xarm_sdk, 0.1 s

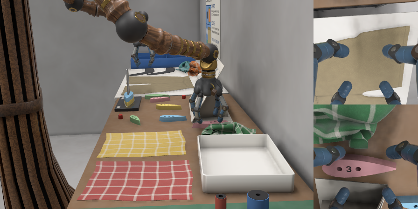R 682 -241 56, 2 8 -100, -51 86 6, 102, tips 0 -61 179, 60 0 179, 0 60 179, -60 0 179. L 631 565 198, 0 0 -100, -92 -39 0, 86, tips 0 53 179, 52 0 178, 0 -53 179, -52 0 178. Base. Camera 3 -1629 522, 29 92 -26, 95 -31 -4
right.set_servo_cartesian([682.0, -241.2, 55.8, 176.5, 3.2, -149.3])
right.set_gripper_position(442)
right.move_thumb(0.0, -60.8, 178.7)
right.move_index(60.3, 0.0, 178.8)
right.move_middle(0.0, 60.3, 178.8)
right.move_ring(-60.3, 0.0, 178.8)
left.set_servo_cartesian([630.7, 565.4, 197.5, 179.8, -0.1, -67.0])
left.set_gripper_position(375)
left.move_thumb(0.0, 52.8, 179.1)
left.move_index(52.4, 0.1, 178.4)
left.move_middle(-0.5, -53.0, 179.2)
left.move_ring(-52.2, -0.1, 178.4)
base.move(0.0, 0.0, 0.0)

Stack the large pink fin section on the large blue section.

right.set_servo_cartesian([682.2, -239.5, 50.4, 176.7, 3.5, -149.3])
right.set_gripper_position(443)
right.move_thumb(0.0, -60.7, 178.6)
right.move_index(60.1, 0.0, 178.9)
right.move_middle(0.0, 60.1, 178.9)
right.move_ring(-60.1, 0.0, 178.9)
left.set_servo_cartesian([630.6, 565.4, 197.6, 179.7, -0.1, -67.1])
left.set_gripper_position(374)
left.move_index(52.4, 0.0, 178.4)
left.move_middle(-0.5, -52.8, 179.2)
left.move_ring(-52.3, 0.0, 178.3)
